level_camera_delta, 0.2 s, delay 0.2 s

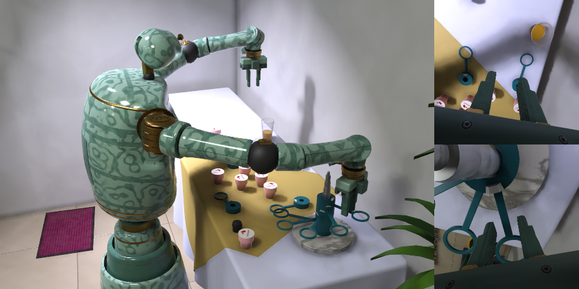R 388 789 1185, -1 100 0, 70 0 72, 30. L 148 623 1953, 0 100 -1, 98 0 18, 30. Base. Camera 928, -1 43 90, 100 2 0

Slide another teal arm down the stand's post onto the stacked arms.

R511468490 L500500500 B500500500
